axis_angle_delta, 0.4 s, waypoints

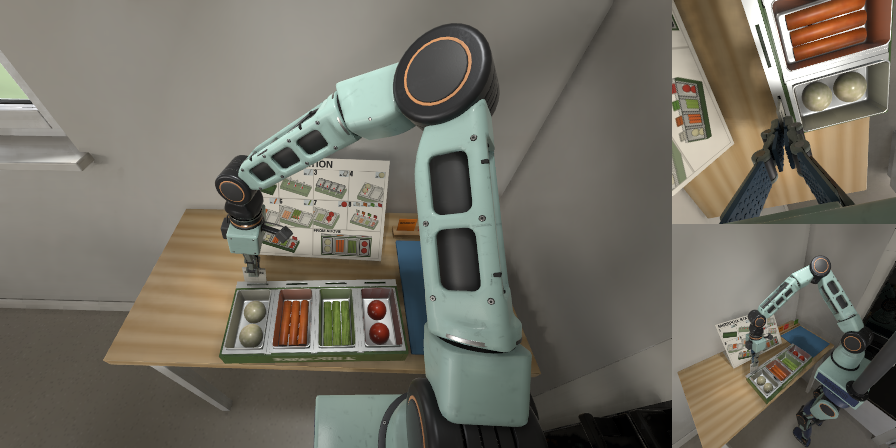R 391 334 988, 0 13 -99, -100 0 0, 3. Base. Camera -1 134 1580, 67 -1 -74, -1 -100 0

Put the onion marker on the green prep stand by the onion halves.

position: 0.0 -0.2 -0.8; rotation: 0.89 0.01 0.46 1.1; gripper: 0.0
base: 0.0 0.0 0.0
